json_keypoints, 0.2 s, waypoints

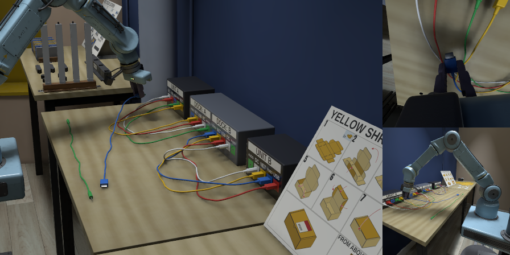R 601 240 90, 24 12 -96, 45 -89 0, 19. Base. Camera 125 -1620 608, 32 89 -32, 94 -34 0
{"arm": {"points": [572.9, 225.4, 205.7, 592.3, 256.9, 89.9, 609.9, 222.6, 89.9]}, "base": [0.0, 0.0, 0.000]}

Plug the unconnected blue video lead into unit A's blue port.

{"arm": {"points": [611.0, 242.9, 204.6, 638.2, 261.9, 88.9, 644.2, 242.9, 88.9]}, "base": [0.1, 0.1, 0.000]}
